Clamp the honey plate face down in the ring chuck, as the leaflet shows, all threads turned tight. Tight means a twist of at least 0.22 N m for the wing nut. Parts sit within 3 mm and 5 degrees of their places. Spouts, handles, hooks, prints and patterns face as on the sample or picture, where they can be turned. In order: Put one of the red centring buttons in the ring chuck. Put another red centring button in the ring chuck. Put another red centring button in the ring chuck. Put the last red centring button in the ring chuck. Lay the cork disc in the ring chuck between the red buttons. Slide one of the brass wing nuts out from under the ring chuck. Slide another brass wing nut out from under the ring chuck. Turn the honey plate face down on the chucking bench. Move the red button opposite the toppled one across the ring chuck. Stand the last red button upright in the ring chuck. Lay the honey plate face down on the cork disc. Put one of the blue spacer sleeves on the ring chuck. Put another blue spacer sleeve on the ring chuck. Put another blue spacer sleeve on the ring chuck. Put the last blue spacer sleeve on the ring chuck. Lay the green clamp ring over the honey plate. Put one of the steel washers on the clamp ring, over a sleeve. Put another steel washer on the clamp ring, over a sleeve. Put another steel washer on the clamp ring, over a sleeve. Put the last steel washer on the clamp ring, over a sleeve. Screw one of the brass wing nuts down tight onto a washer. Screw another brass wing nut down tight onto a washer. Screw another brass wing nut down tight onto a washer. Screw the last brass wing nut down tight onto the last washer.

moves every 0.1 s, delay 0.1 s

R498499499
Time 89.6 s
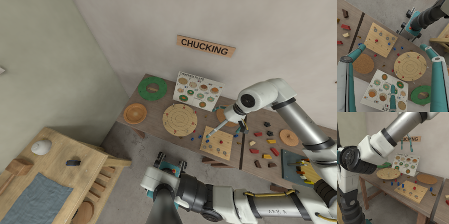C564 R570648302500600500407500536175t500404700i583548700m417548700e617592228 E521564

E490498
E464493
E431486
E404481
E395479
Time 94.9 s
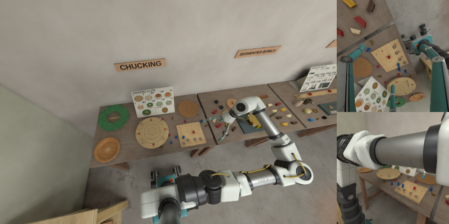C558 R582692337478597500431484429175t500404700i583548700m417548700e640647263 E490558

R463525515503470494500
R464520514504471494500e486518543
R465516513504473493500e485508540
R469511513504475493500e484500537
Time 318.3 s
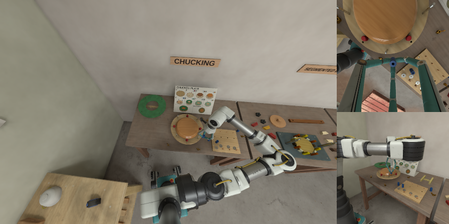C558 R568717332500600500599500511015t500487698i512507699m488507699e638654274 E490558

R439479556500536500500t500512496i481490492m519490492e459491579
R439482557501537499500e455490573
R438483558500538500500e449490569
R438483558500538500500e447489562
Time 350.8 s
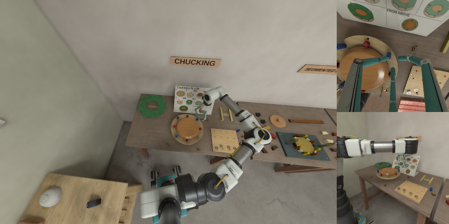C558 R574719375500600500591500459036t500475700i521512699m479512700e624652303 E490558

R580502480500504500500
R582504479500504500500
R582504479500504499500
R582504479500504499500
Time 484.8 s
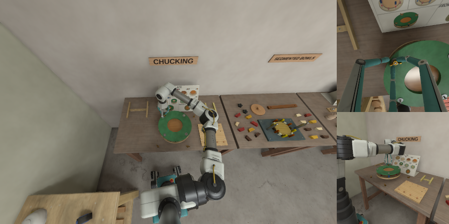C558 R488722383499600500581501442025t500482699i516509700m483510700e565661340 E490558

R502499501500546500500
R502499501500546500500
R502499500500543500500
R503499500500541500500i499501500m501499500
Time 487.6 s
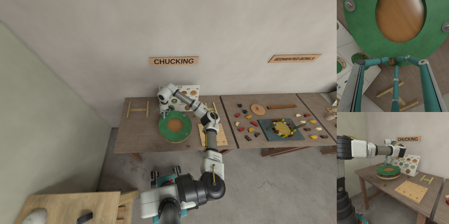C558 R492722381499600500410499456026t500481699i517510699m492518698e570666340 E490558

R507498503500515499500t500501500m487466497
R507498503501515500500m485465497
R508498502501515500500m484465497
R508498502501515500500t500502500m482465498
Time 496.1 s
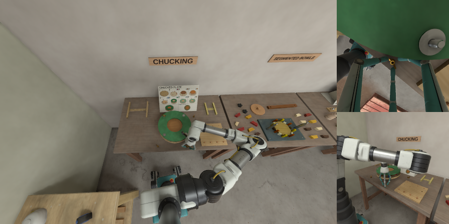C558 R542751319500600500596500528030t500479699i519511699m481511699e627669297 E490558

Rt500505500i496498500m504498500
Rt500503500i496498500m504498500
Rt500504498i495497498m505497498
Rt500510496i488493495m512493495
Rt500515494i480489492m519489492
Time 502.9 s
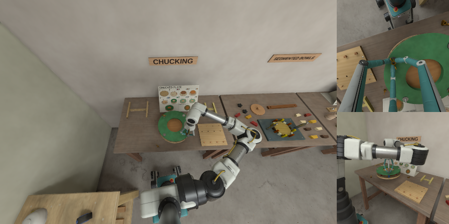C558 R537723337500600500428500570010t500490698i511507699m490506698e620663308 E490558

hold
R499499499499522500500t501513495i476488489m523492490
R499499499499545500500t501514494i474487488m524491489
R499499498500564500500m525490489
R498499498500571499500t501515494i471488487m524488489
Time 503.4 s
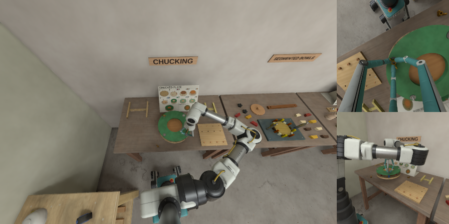C558 R537723337500600499449500586010t500491698i512505699m492508698e620663308 E490558

R498499498500573499500t501518493i467487484m526485487
R497499499500574499500t501519492i464487482m528484485e502499499
R497499499500574500500t501519492
R498499499500574500500t501519492i465488483
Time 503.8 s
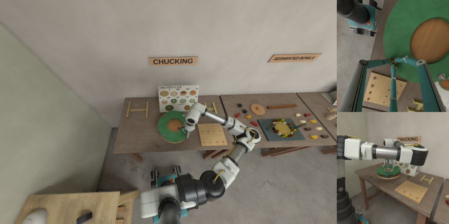C558 R537723337500600500525500597009t500491698i512505698m492507698e619664309 E490558

R498499499500574500500t501520492i464486483m529484485
R498499500500574500500t501520492i463485482m531483484
R498499500500574499500t501521492i463486482
R498499500500574499500i464486482m530483484
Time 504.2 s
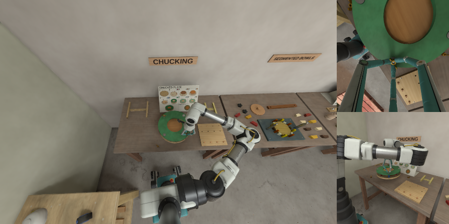C558 R536723337500600499587500550009t500491698i511506698m491507698e619664309 E490558

R499499500500574499500e503499498
R499499501500575500500t501520492i465487483m530483485
R500499501500575500500
R500499500500575500500t501519492m529484485
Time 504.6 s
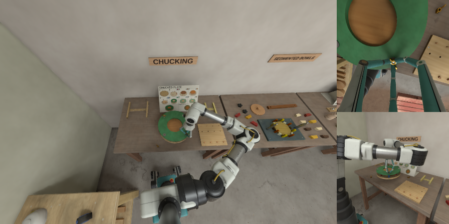C558 R536723337500600499596500472009t500491698i511506698m491507698e619664309 E490558

R500499500500574499500
R500499500500574499500
R500499500500574499500e503499497
R500499499500574500500t501519492i465485482m531484484
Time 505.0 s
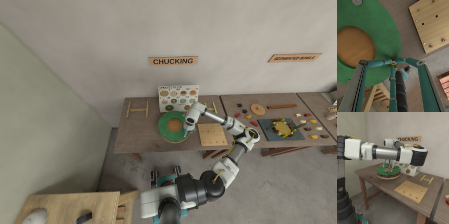C558 R536723338500600499547499412009t500491698i510507698m490506698e619665309 E490558

R501499499500574500500
R501499499500574500500
R500499499500574499500t501520492i464485481m532484483
R500499499500574499500
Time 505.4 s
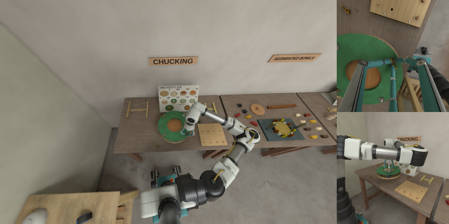C558 R537724338500600500469499405009t500491698i510507698m490506698e619665309 E490558

R500499498500574499500e503500497
R500499498500574500500
R500499498500575500500
R500499498500571500500t501515494i472488487m525487488
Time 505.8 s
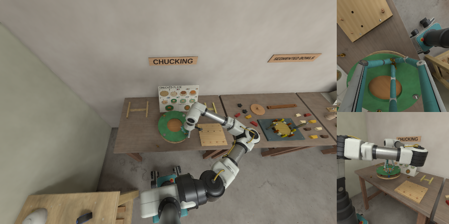C558 R537724338500600500410500456009t500491698i510507698m490507698e619665309 E490558

R499499498500551499500t500505498i490496497m509496497
Rt500499500i500501500m499500500
R498499498500509500500t500499500i501501500m499500500
R497499498500498500500t500498500i501501500m498501500
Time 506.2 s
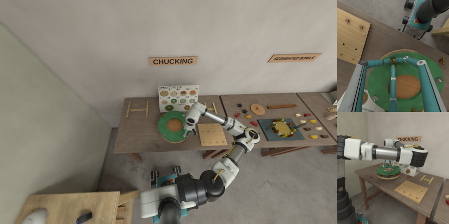C558 R537724338500600500400500508013t500490698i512507699m489508698e619666308 E490558

R497499498500487500500t500498500i501501500m498501500
R498499498500476500500t500493500i504503500m495503500e502497498
R498499499500460500500t500485501i510506500m488507501
R499499499500445500500t500482501i511506500m484509501
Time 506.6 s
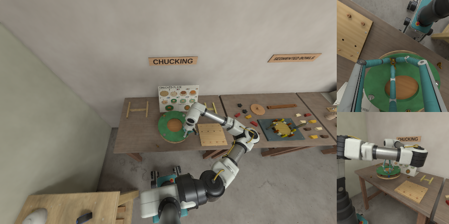C558 R537724337500600499400500493021t500484698i515510699m485508698e619666309 E490558

R499499499500435500500t500489501m485509501
R499499499500430500500m495502500
R499499499500428500500m502499500
R499499499500427500500e504497497
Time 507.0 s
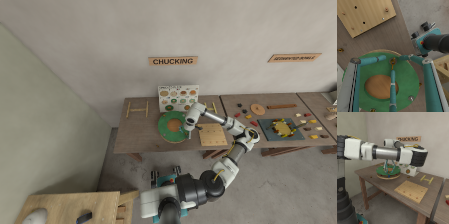C558 R537724337500600499427500432049t500470699i525515699m471517699e619665309 E490558

R499499499500427500500
R499499499500427501500
R499499498500427501500
R499499498500427501500
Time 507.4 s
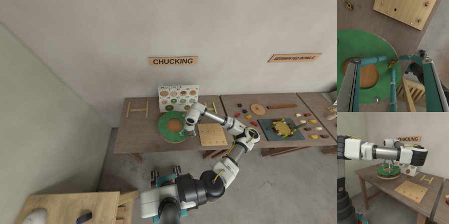C558 R537724337500600499497499400046t500470699i525515699m474515699e619665309 E490558

R499498498501427500500
R499499499501427500500e503497497
R499499499500426500500
R499499499500426500500
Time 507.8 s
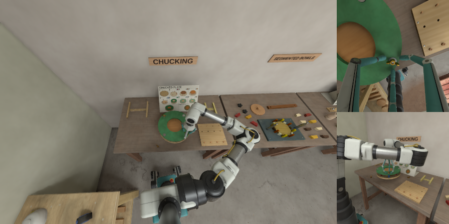C558 R537723337500600500569500428046t500470699i525515699m474515699e619665309 E490558

R499498499500427500500
R499499499500427500500
R499499499500427500500
R499499499500427500500e504497496
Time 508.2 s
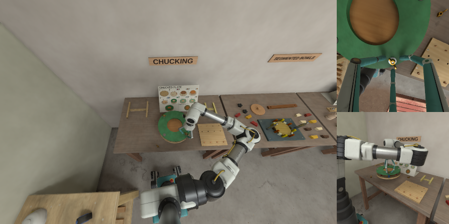C558 R537723337500600500600500499046t500470699i525515699m474515699e619664309 E490558

R499499499500427501500
R499498499500429501500t500502500i499499500m502499500
R499496498500441500500t500508500i494496500m507496500
R499495499500456500500t500511500i491494500m510494500
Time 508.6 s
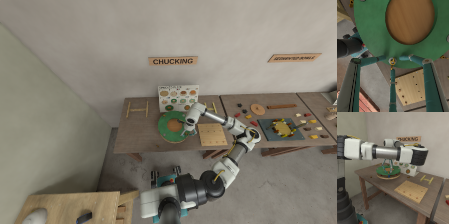C558 R537724337500600500572500570045t500471699i525514699m475515699e619664309 E490558

R499495499500474500500t500511500i491495500m510494500
R499496499500487500500t500511500i491495500m510494500
Rt500503499i496498499m504497499
Rt500512496i484491494m516491494
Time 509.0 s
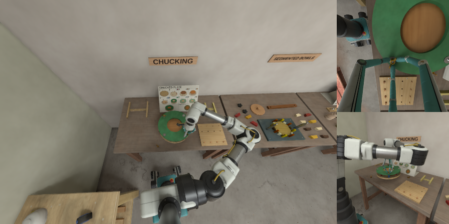C558 R537723337500600500548500588017t500486699i514508699m488507699e619664309 E490558

Rt500522491i472483487m528484487
Rt500525490i471482486m530483485
R499499498500504500500t500518493i481487491m523486489
R499501498500522500500i479487490
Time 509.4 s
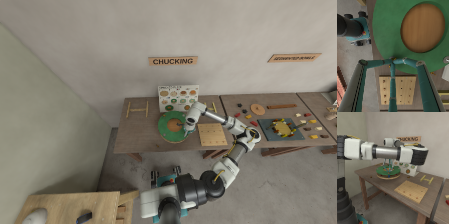C558 R537722338500600500547500588003t500492696i507505697m494504697e619663309 E490558

R499501498500543500500t500517494i478486489m523487489
R499501498500560500500t500518493i477486488m523486488
R498501498500569500500t500519492i475485487m525485487e503499497
R498501498500572500500t500520492i474484487m526484486
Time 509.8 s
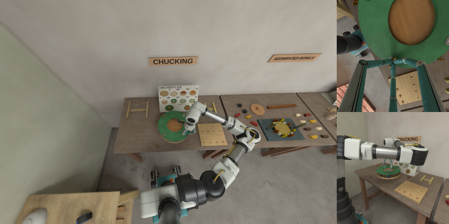C558 R537722338500600500580500560003t500492697i507505697m494505697e619664309 E490558

R498501498500573500500t500521491i473484485m527483485
R498501498500574500500t500522491i471483485m528483484
R498501498500574500500t500523490i470482484m529482483
R498501498500574500500
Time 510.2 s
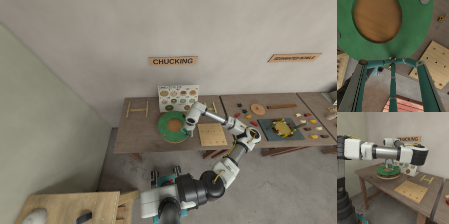C558 R537722337500600500599500487003t500492697i507505697m494505697e619663309 E490558

R498501498500573500500
R498501498500573500500e503498497
R498501499500573500500
R498501499500574500500
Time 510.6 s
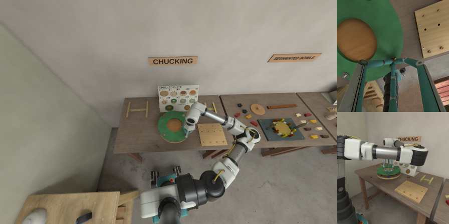C558 R536722337500600500561500421003t500492697i507505697m494505697e619664309 E490558

R498501499500574500500
R498501499500574500500
R499501499500574500500
R499501499500574500500
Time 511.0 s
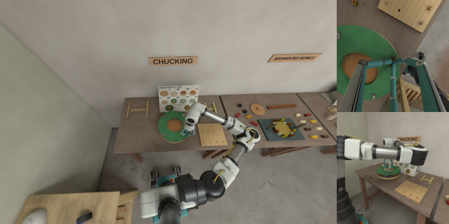C558 R536722337500600500486500401003t500492697i507505697m494505697e619664309 E490558

R499501499500573500500
R499501499500573500500e502499497
R499501499500573500500
R499501499500574500500
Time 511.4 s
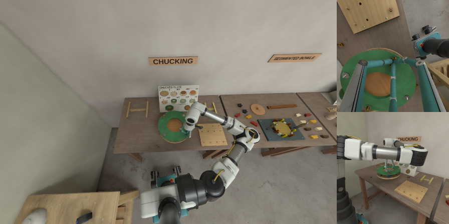C558 R536722337500600500420500439003t500492697i507505697m494505697e618665309 E490558

R499501499500570500500t500522490i471483484
R500501499500551500500t500513494i481489490m518488490
Rt500494500i502501499m497500499
R500501498500510500500t500481503i517509503m482509503
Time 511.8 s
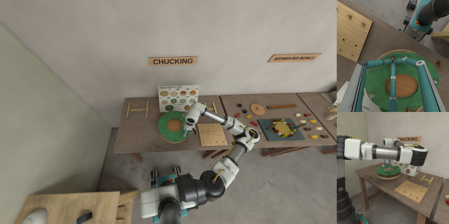C558 R536722337500600500400500503003t500492696i507504697m494504697e618665309 E490558

R500500498500499500500t500478504i520511503m479511503
R500500498500488500500t500479504i520512504m478512504
R499499498500477500500t500494501i507504501m492504501
R499499498500460500500t500500499i500501500m499500500
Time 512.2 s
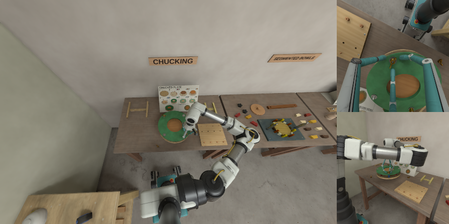C558 R536723337500600500400500501051t500468700i527516700m472516700e619665309 E490558

R499499499500445500500t500503499m503499499e503497497
R499499499500434500500i498499500
R499498499500429500500m501500500
R499499499500428500500
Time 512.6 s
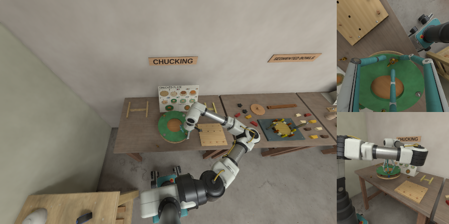C558 R536723337500600500415500447047t500470699i526515700m474515699e619664309 E490558

R499498499500427500500
R499499499500427500500
R499499499500427500500
R499499499500427500500e504497497
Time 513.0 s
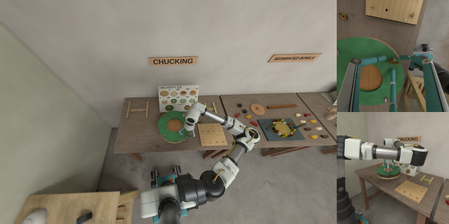C558 R536723337500600499478499402047t500471699i525515700m474515700e619665309 E490558

R499499499501427500500
R499499498501427500500
R499498498500427501500
R499499498500427500500
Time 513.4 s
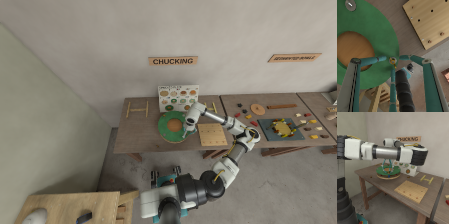C558 R536723337500600500554500416047t500471699i525515700m474515700e619664309 E490558

R499499499500427500500
R499499499500427500500
R499498499500427500500e503497497
R499499499500427500500
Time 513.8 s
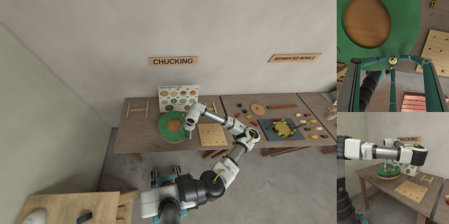C558 R536723337500600500598500479047t500471699i525515700m474515700e619664309 E490558

R499499499500427500500
R499499499500427501500
R499499499500429500500t500502501i497498500m503498500
R499499499500441500500t500508501i492495500m507495500
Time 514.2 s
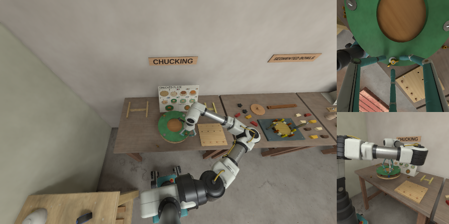C558 R536723337500600500583500555046t500471699i525515700m474515700e619664309 E490558

R499498499500456500500t500512500i489494500m511494500
R499498499500474500500t500513500i489494500m511494500
R499498499500487500500t500502499i498499499m502499499
Rt500509497i489494496m510494496
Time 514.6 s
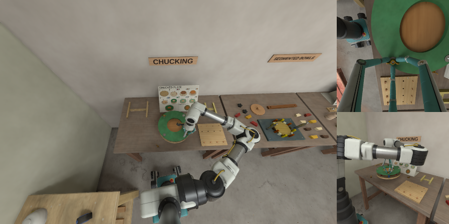C558 R536722337500600500549500587020t500484700i514508700m486509700e619664309 E490558

Rt500520493i477486490m523487490
Rt500530488i465480483m535480483
Rt500521492i475485488m524486489
R500500498500503500500t500515494i477488489
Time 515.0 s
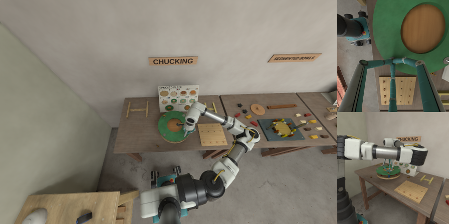C558 R536722337500600500547500588003t500493696i507503697m492505697e619664309 E490558

R500500498500522500500t500516493i476487488m524485488e504497496
R500500498500543500500t500517492i475487487m526485487
R500501498500561500500t500518492i473486486m527484486
R500501498499569500500t500520492i472486486m528483486
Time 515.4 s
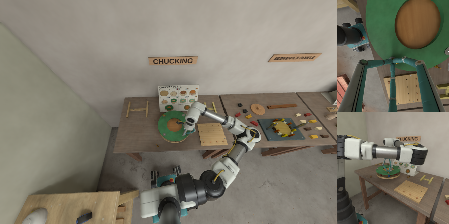C558 R537722337500600500568500573003t500493696i507502697m492505697e619663309 E490558

R499500498499571500500t500520491i471485485m529483485
R499500497499572500500t500521491i470484484m530482484
R499501497500573500500e502499497
R499501497500573500500
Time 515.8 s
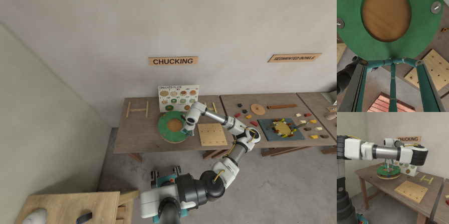C558 R537722337500600500600500506003t500493696i507502697m492505697e619664309 E490558

R499501497500573500500
R498501497500573500500
R498501498499573500500
R498501498499573500500
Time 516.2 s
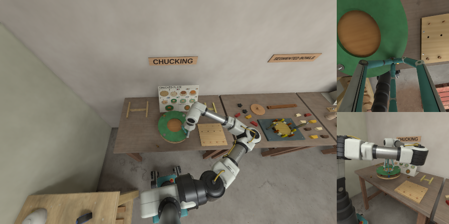C558 R537722337500600500575500434003t500493696i507502697m492505697e619663309 E490558

R498501498500573500500
R498501498500573500500e502499497
R498501498500573499500
R498501499500573500500
